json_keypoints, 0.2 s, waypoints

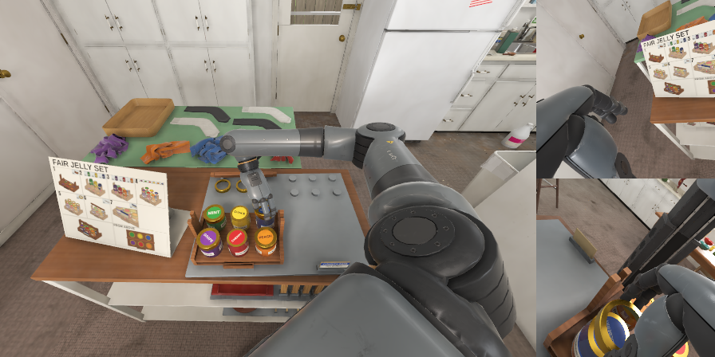R 451 -264 151, -5 -6 -100, -97 24 3, 63, tips 17 8 124, 27 87 125, 6 88 124, -14 43 56. L 416 421 445, 0 0 -100, -100 0 0, 96, tips 17 13 122, 29 -106 123, 6 -107 125, -18 -107 121. Base. Head -35 46. Camera 116 -46 694, 57 -40 -72, -57 -82 0
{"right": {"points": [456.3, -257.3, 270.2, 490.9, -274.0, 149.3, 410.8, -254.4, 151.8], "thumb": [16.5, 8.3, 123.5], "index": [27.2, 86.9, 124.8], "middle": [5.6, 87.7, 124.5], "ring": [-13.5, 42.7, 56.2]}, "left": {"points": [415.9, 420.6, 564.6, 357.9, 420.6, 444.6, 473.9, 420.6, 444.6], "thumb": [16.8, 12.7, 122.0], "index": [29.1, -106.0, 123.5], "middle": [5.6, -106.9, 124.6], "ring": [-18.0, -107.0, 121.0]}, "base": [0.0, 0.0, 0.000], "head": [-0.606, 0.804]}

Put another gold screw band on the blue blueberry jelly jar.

{"right": {"points": [459.6, -253.8, 249.5, 484.3, -272.1, 128.8, 419.2, -256.0, 131.7], "thumb": [17.8, 25.2, 122.5], "index": [26.2, 78.8, 124.6], "middle": [5.6, 79.8, 123.5], "ring": [-13.4, 42.4, 56.4]}, "left": {"points": [416.0, 420.8, 564.6, 357.9, 420.8, 444.6, 473.9, 420.7, 444.6]}, "base": [-0.4, 0.0, 0.000], "head": [-0.605, 0.803]}
